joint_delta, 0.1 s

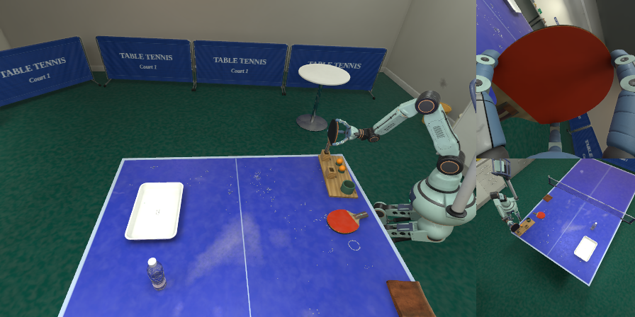R joints 10 23 120 -36 -72 76, 609 30 239, 91 41 3, 34 -80 50, 142, tips 0 -86 144, 74 42 144, -74 41 145. Torso joints 153. Base. Camera 540 1552 1178, 33 -69 -65, -89 -45 3

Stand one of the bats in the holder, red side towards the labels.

R499514500505489490497t500529507i483486506m524477507 B500500500
